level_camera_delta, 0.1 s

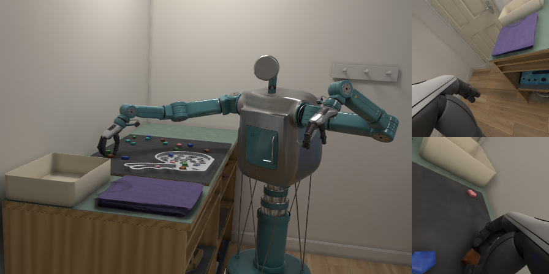R -430 520 1974, 0 100 0, -77 0 -64, 32, tips 15 23 124, 24 70 125, 7 71 125. L 420 326 1534, 0 100 0, 74 0 67, 96, tips 15 12 123, 21 -106 124, 4 -106 125. Base. Camera 1406, 1 21 98, 100 -5 0

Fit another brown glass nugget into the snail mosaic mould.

R500506500500500500493t500503500i500497500m500497500 L500500500 B500500500
